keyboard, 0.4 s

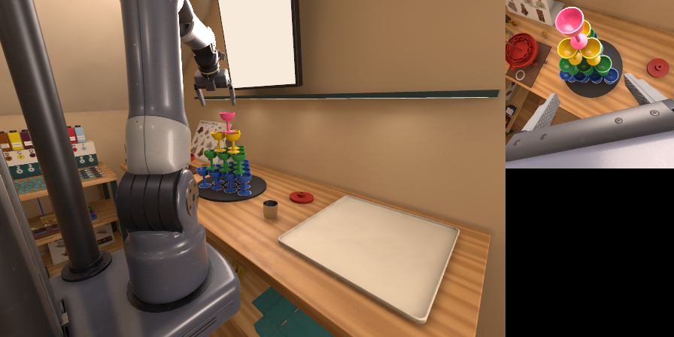R -133 18 908, 9 82 56, 99 -1 -14, 110. Base. Camera 445, -1 30 95, 100 2 0

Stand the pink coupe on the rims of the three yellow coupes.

esc
